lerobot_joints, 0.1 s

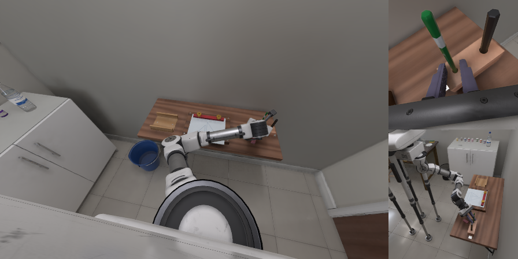R joints -37 58 89 118 -23 -73 -52, 765 -258 66, 69 -34 -65, -44 -90 0, 23. Torso joints 625. Base. Camera 244 14 626, 60 11 -79, 18 -98 0
{"j1.pos": -36.6, "j2.pos": 57.9, "j3.pos": 89.1, "j4.pos": 118.4, "j5.pos": -22.8, "j6.pos": -73.2, "j7.pos": -52.0, "grip.pos": 21, "t1.pos": 625.0, "forward.pos": 0.0, "left.pos": 0.0, "turn_left.pos": 0.0}

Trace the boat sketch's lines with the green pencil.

{"j1.pos": -35.6, "j2.pos": 58.0, "j3.pos": 88.4, "j4.pos": 116.9, "j5.pos": -23.1, "j6.pos": -72.7, "j7.pos": -51.7, "grip.pos": 21, "t1.pos": 625.0, "forward.pos": -0.1, "left.pos": 0.1, "turn_left.pos": 0.0}
